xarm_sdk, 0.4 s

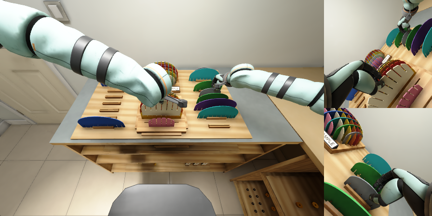R 625 -289 931, 12 0 -99, 99 1 12, 16, tips 12 25 104, 18 54 105, 3 53 106. L 438 1 1033, 7 0 -100, -99 11 -7, 0, tips 15 -37 102, 19 -46 103, 4 -45 101. Base. Head 0 45. Camera 136 -2 1370, 62 0 -78, 0 -100 0
right.set_servo_cartesian([625.1, -288.9, 931.4, 173.2, -0.2, 90.5])
right.set_gripper_position(169)
right.move_thumb(12.5, 25.0, 104.2)
right.move_index(17.9, 53.8, 105.4)
right.move_middle(3.3, 53.4, 105.7)
left.set_servo_cartesian([437.6, 0.7, 1033.1, -176.1, 0.6, -96.3])
left.set_gripper_position(0)
left.move_thumb(14.9, -36.6, 101.8)
left.move_index(18.9, -46.3, 103.4)
left.move_middle(4.1, -45.2, 101.2)
base.move(0.0, 0.0, 0.0)
head.move(0.0, 44.5)

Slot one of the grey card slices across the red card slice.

right.set_servo_cartesian([625.0, -289.5, 927.0, 173.1, -0.2, 90.5])
right.set_gripper_position(172)
right.move_thumb(12.6, 24.7, 104.2)
right.move_index(17.9, 53.9, 105.4)
right.move_middle(3.3, 53.5, 105.6)
left.set_servo_cartesian([436.6, 1.7, 987.5, -176.2, 0.7, -96.3])
left.move_thumb(16.2, -50.5, 94.8)
left.move_index(17.6, -37.9, 99.6)
left.move_middle(4.2, -39.2, 97.8)
base.move(0.1, 0.0, 0.0)
head.move(0.0, 44.4)
